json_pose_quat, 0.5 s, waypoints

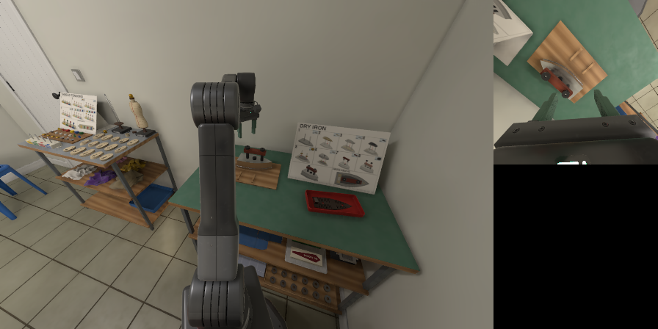R 622 -234 246, 0 0 -100, -31 95 0, 70. Camera -84 -26 603, 77 -23 -60, -28 -96 0
{"arm": {"position": [0.622, -0.234, 0.246], "rotation": [0.001, -0.159, 0.987, 0.000], "gripper": 0.070}}

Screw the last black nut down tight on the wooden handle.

{"done": true}
